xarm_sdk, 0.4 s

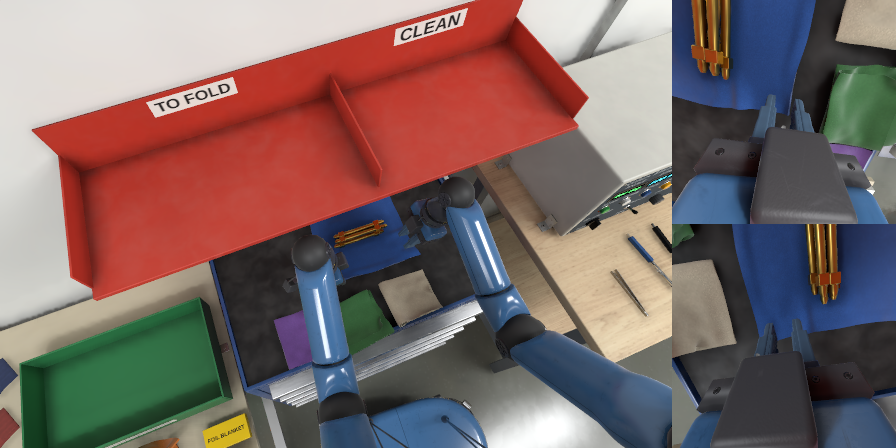R 607 -85 43, 7 32 -94, 99 5 9, 24. L 569 117 33, 6 -24 -97, -100 -4 -5, 24. Base. Camera 249 197 991, 43 -11 -90, -29 -96 -2
right.set_servo_cartesian([606.9, -85.2, 43.4, 174.3, -18.4, 94.4])
right.set_gripper_position(215)
left.set_servo_cartesian([569.3, 116.6, 33.4, -177.2, -14.0, -88.3])
left.set_gripper_position(218)
base.move(0.0, 0.0, 0.0)

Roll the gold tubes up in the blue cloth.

right.set_servo_cartesian([578.3, -90.0, 32.9, 176.8, -14.5, 93.3])
left.set_servo_cartesian([569.3, 116.8, 33.4, -177.1, -14.0, -88.3])
